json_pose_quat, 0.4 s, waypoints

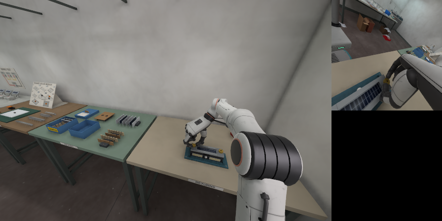R 574 80 63, -2 4 -100, -37 93 4, 8, tips 24 44 154, 25 86 156, 9 62 98, -14 57 88, -30 56 79. Base. Camera 32 171 576, 88 14 -45, 15 -99 0
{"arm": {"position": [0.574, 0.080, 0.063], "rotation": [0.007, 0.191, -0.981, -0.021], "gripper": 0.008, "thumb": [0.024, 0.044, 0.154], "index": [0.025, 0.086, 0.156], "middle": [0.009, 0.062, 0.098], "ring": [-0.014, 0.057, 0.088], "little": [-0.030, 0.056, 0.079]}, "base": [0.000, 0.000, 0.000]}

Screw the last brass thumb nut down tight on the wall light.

{"arm": {"position": [0.576, 0.079, 0.063], "rotation": [-0.002, -0.095, -0.995, -0.020], "gripper": 0.000, "thumb": [0.025, 0.049, 0.153], "index": [0.026, 0.081, 0.155], "middle": [0.009, 0.062, 0.092], "ring": [-0.014, 0.058, 0.081], "little": [-0.030, 0.058, 0.075]}}
